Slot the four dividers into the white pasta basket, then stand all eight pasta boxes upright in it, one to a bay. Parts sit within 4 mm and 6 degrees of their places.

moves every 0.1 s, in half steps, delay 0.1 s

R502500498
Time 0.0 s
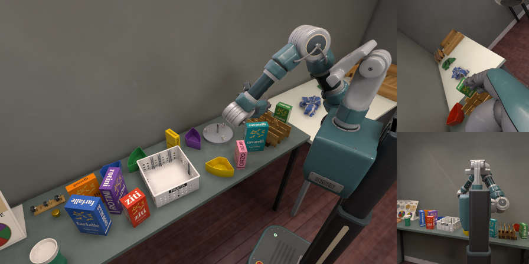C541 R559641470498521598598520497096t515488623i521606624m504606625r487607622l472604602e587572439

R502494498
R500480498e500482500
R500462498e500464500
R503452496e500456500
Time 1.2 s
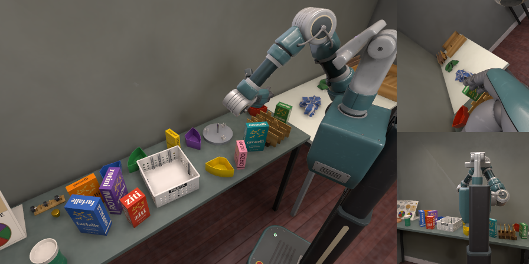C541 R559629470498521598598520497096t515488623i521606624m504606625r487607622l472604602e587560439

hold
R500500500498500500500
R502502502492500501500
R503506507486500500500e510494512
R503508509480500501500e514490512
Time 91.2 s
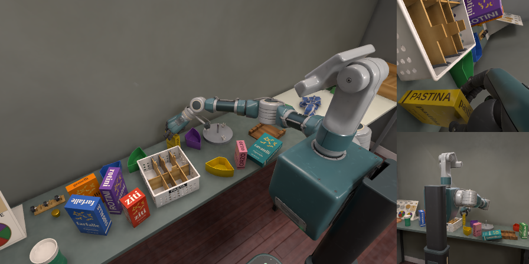C541 R466702480464586536429500430032t515523625i524569626m506570626r491540566l479539559e576650455

Rt500504500i500493500m500494500
Rt500500499i500498500m500494500
Rt500504499i499496499m500498499
Rt501511498i499495498m500497498r500500498l500501499
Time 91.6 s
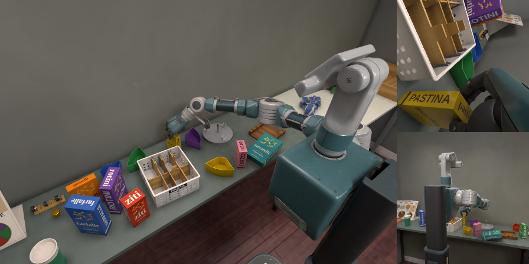C541 R466702480464586536429500430027t515522624i524564626m507564626r491540566l479539559e576650455

Rt501518496i499493497m499495497r500500497l501500497
Rt502518496i499492498l501501497
R501494496i499491498m500493497r500500497
R501490496r500500497l500500498
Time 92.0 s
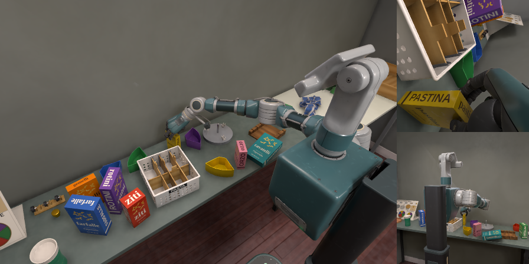C541 R466702480464586536429500430024t515525624i524564626m506565625r491540563l479540556e576650455

R500484498t501516496i499490497l500500498
R500480498r499500497l500500498
R501478496e497484504
R501482496i498491497r500501497l500501498
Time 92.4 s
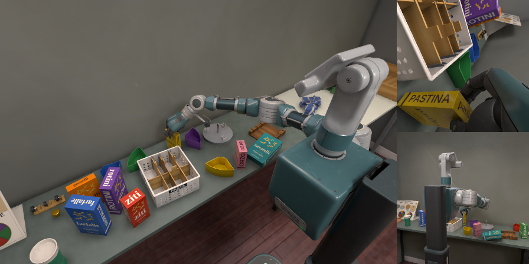C541 R466699480464586536429500430024t515525624i524564626m507565625r490540559l479540554e576649456

R501486496
hold
Rt502516496r499501499l500501499
hold
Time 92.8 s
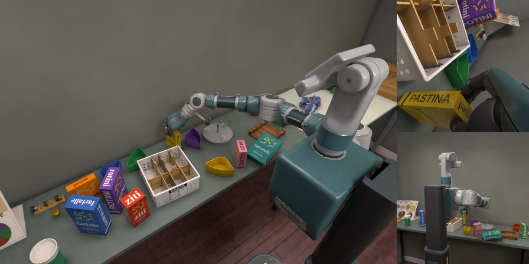C541 R466697480464586536429500430024t515525624i524564626m507564625r490541557l478541552e576647457

hold
Rr500502499
hold
R499498496
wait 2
R501498496
hold
R501496496
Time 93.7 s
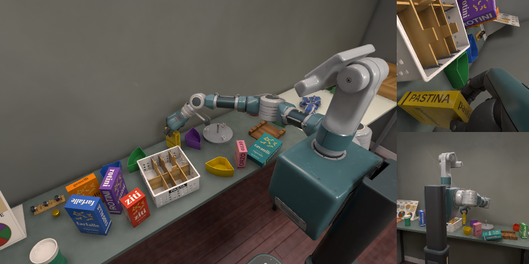C541 R466697480464586536429500430024t515525624i524564626m507564625r490543556l478542551e576647457

R501488496
R501476496
R501456496
R501438494
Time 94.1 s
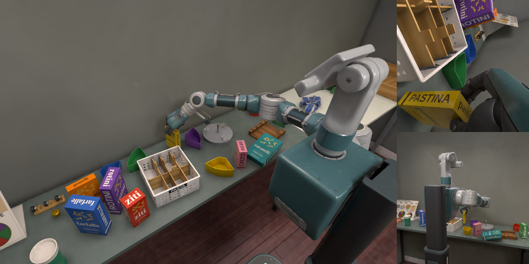C541 R466694480464586536429500430024t515525624i524564626m507564625r490543556l478542551e576646457

R501424482500502500500
R501418466500504500500e512452514
R502420446500506500500e514450514
R500430429498508500500e515450510
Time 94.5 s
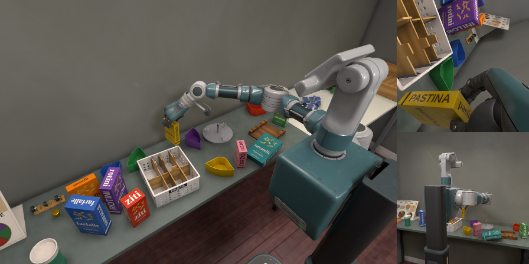C541 R466678475465586537428500431024t515525624i524564626m507564625r490543556l478542551e579638460

R501448411498512500500
R499462397500512498500
R500476389500512498500
R501486385498514500500
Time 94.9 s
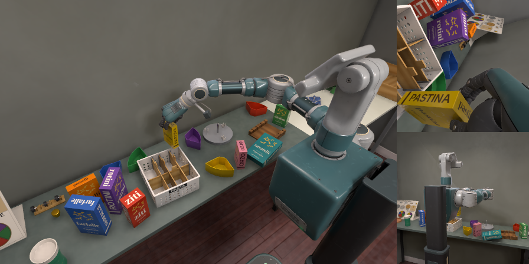C541 R467668456468586539422500437024t515525624i524564626m507564625r490543556l478542551e581627462

R501498385498514500500
R501508385498514500500
R500516391500514500500
R501524397500514500500e459500478
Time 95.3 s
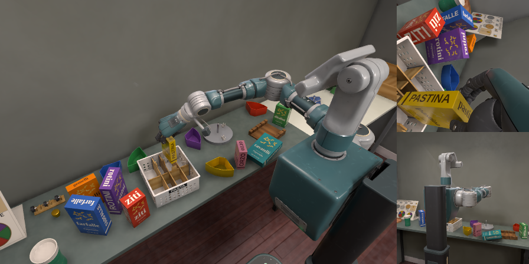C541 R468669432472587541417500445024t515525624i524564626m507564625r490543556l478542551e577622459

R501528413500510500500
R502526432500508500500
R503522454498506500500
R502514472
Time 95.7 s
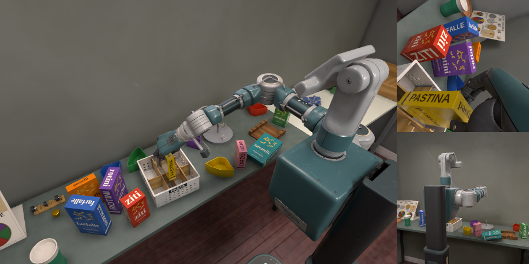C541 R468674416475587543413500451024t515525624i524564626m507564625r490543556l478542551e568623455

R500508488
R501502496
hold
hold
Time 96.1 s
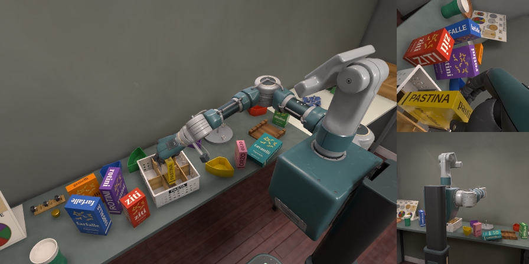C541 R468676414476587543412499452024t515525624i524564626m507564625r490543556l478542551e567625454

hold
R500498498502502500500
R500500498
R501502496
R501506496
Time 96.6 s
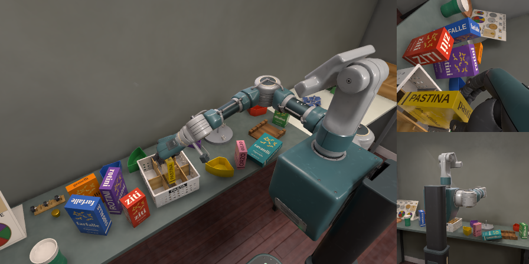C541 R468676414476587544412500452024t515525624i524564626m507564625r490543556l478542551e567625454

R499512496500500498500
R499518496
R499520496
R501520496
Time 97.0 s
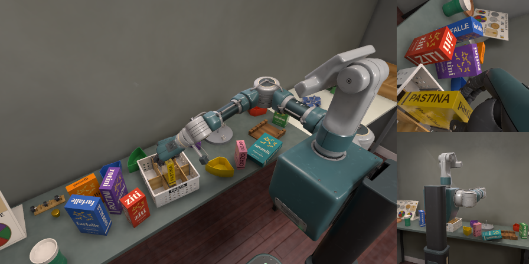C541 R468679414477587544412500453024t515525624i524564626m507564625r490543556l478542551e566626453

R501520496
R501518496
R500512498
hold
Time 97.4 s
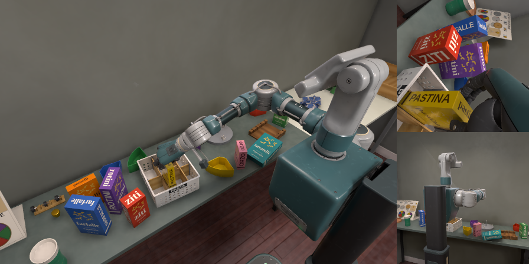C541 R468683413477587544412500452024t515525624i524564626m507564625r490543556l478542551e566629453

R502502498
R502500498
hold
hold
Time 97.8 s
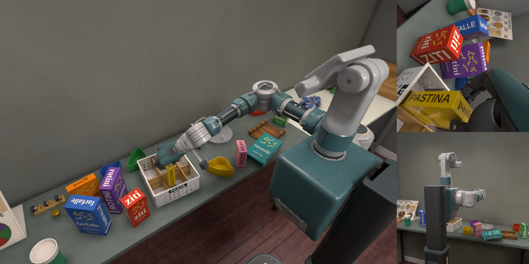C541 R468684413477587544412500452024t515525624i524564626m507564625r490543556l478542551e566630453

hold
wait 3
R500504500
R500512500
R500524500
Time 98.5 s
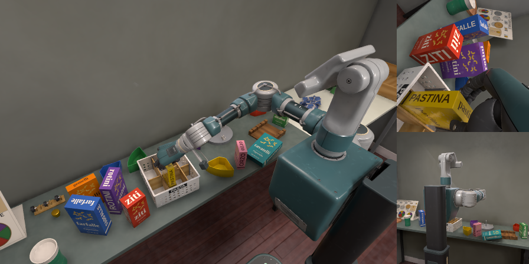C541 R468685414477587544412500452024t515525624i524564626m507564625r490543556l478542551e566630453

R500532498e502514500
R500540498500500502500
R500546498
R500548498
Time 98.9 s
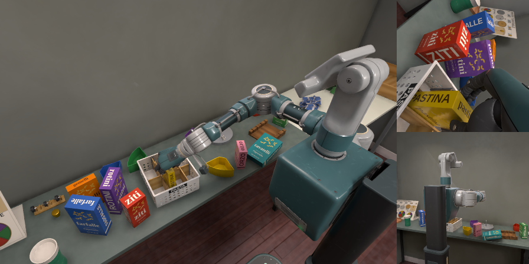C541 R468692414476587544412500453024t515525624i524564626m507564625r490543556l478542551e566633453

R500540498500498500500
R500530498
R502520498
R501512496
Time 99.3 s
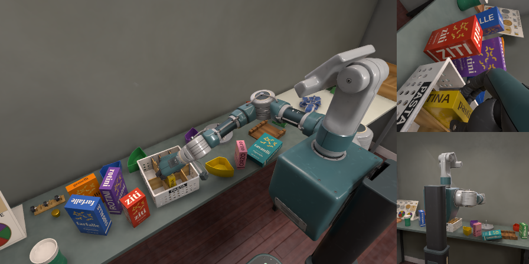C541 R467701414476587543412500452024t515525624i524564626m507564625r490543556l478542551e566640452

R500508498t502517496i499492498m499494498
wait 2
Rt501508498i500496499m500497499
Rt500499500i500499500m501500500
Ri500501500m500501500
Rt500499500i500502500m500502500
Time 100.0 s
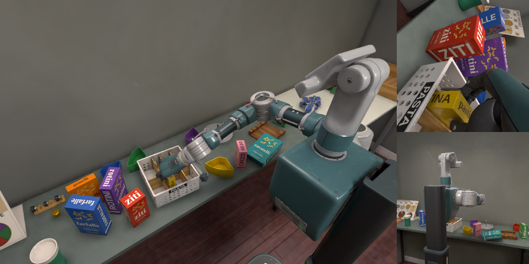C541 R467701414476587543412500452027t515523624i524565626m507565625r490543556l478542551e566641452

Rt500499500i500502500m500502500
Rt500498500i500503500m500503500
Rt500493500i500509500m500508500r500498503l500499501
Rt500495500r500497504l501497503
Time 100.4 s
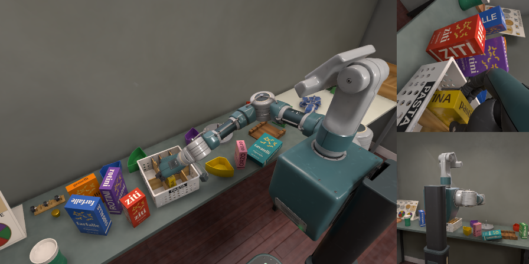C541 R467702414476587543412500452032t514521624i524568626m507568625r490543556l478542551e566641452

Rt501498500i500505499r500498507l501498505
Rl500499503
Rt500501500r500500504l500500502
Rt500501500l500500502
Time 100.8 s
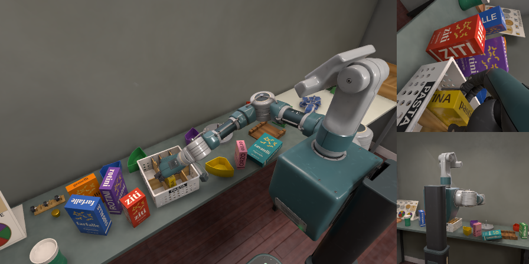C541 R467702414476587543412500452041t515518624i524575625m507575625r490540563l478539556e566641452

R500496498r500500502l501499502
R500492498r500500502l501500502
R500482498
R500470498l500500501
R501458496l500500501e497468504
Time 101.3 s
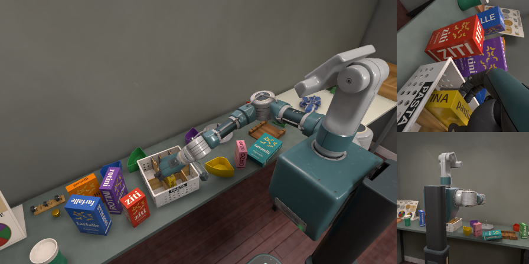C541 R467700414476587543412500452041t515519624i524575625m507575625r490540566l479539559e566640452

R503452496
R500458498
R500468498
R500480498
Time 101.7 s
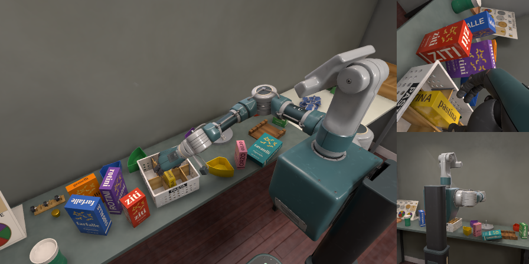C541 R468691414476587543412500452041t515519624i524575625m507575625r490540566l479539559e566634453

R500490498
hold
hold
hold
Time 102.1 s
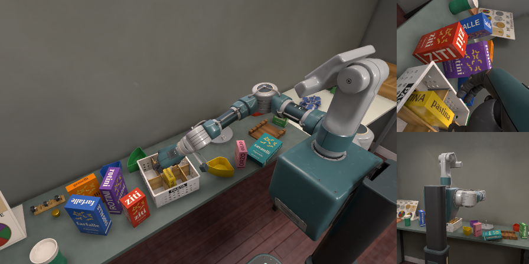C541 R468688414476587543412500452041t515519624i524575625m507575625r490540566l479539559e566632453

R501498496
R501488496e500486500
R500472498e500472500
R500460498e500460500
R500452498e500454500
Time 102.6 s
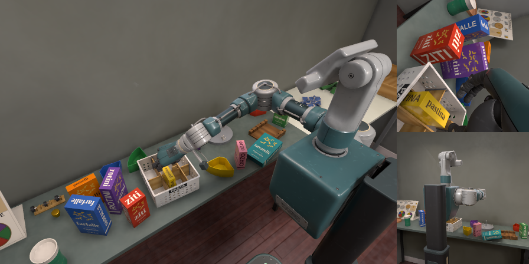C541 R468683414476587543412500452041t515519624i524575625m507575625r490540566l479539559e566627453

R500444498e500450500
R500446498e500452500
R502454498e500456500
R500458498e500458500
